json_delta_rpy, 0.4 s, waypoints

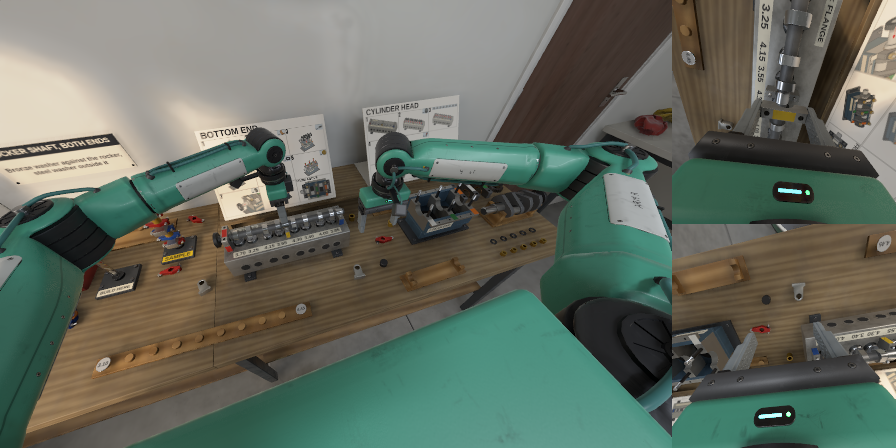R 469 -266 1018, 0 1 -100, 4 100 1, 84. L 629 -29 995, 0 0 -100, 100 -3 0, 63. Base. Camera 130 -28 1478, 62 -21 -76, -33 -94 0

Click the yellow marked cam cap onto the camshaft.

{"right": {"position": {"x": -0.3, "y": 0.4, "z": -0.1}}, "left": {"position": {"x": -0.5, "y": 0.4, "z": -4.2}, "rotation": {"roll": 0.1, "pitch": 0.1, "yaw": -0.1}, "grip": 0.48}, "base": {"forward": -0.1, "left": 0.1, "turn_left": 0.0}}
